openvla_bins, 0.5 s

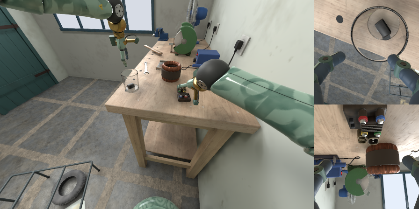R 123 -66 407, 1 -1 100, -100 0 1, 66, tips 0 -39 96, 0 39 97. L -133 -189 457, 0 56 83, 4 83 -56, 40, tips 0 25 96, 0 -25 97. Camera 313, 0 -74 -67

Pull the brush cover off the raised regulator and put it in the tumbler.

128 128 128 128 128 128 204 128 128 128 128 128 128 129 124 123 128 128 128 120 128 128 128 128 128 128
